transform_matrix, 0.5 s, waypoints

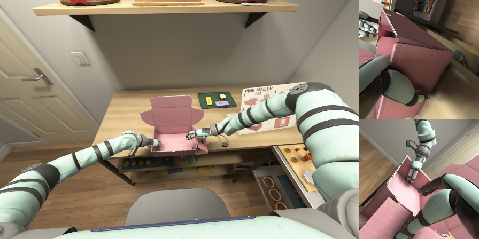R 414 -113 87, 5 35 -93, 14 92 36, 81, tips 13 -10 103, 18 82 106, 4 85 105. L 439 121 18, 42 2 -91, 0 100 2, 6, tips 10 -28 104, 17 -46 103, 3 -48 103. Base. Head -4 49. Camera 75 -5 679, 64 -4 -77, -6 -100 0
right matrix: -0.989 0.143 0.048 0.414 0.150 0.924 0.353 -0.113 0.006 0.356 -0.934 0.087; gripper: 0.081; thumb: 0.013 -0.010 0.103; index: 0.018 0.082 0.106; middle: 0.004 0.085 0.105
left matrix: -0.905 0.001 0.424 0.439 0.011 1.000 0.021 0.121 -0.424 0.024 -0.905 0.018; gripper: 0.006; thumb: 0.010 -0.028 0.104; index: 0.017 -0.046 0.103; middle: 0.003 -0.048 0.103
base: 0.000 0.000 0.000
head: -0.062 0.862

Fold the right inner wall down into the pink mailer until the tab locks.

right matrix: -0.990 0.130 0.051 0.415 0.140 0.925 0.354 -0.111 -0.001 0.357 -0.934 0.085; gripper: 0.066; thumb: 0.012 -0.003 0.105; index: 0.018 0.086 0.105
left matrix: -0.903 0.011 0.429 0.438 0.015 1.000 0.005 0.120 -0.429 0.011 -0.903 0.015; gripper: 0.000; thumb: 0.013 -0.041 0.100; index: 0.017 -0.043 0.102; middle: 0.003 -0.047 0.103
head: -0.060 0.862
